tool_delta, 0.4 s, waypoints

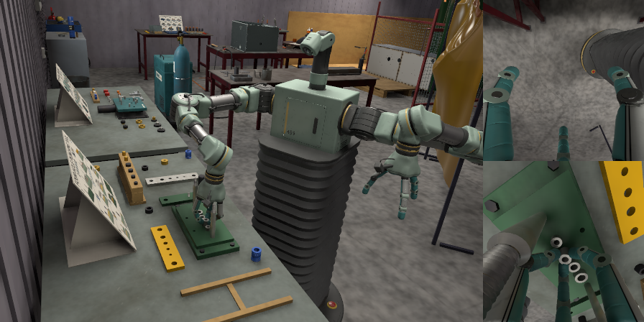R -68 701 1068, -11 99 2, -81 -10 58, 15, tips 0 -14 146, 15 9 147, -14 8 147. L 477 525 960, 0 100 0, -82 0 58, 142, tips 0 82 147, 71 -41 147, -71 -41 147. Base. Camera 753, 3 41 91, 100 -7 0

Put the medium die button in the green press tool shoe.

R503502502505492499485t500505497i484494493m516494492 L499500500500500500500 B500500500
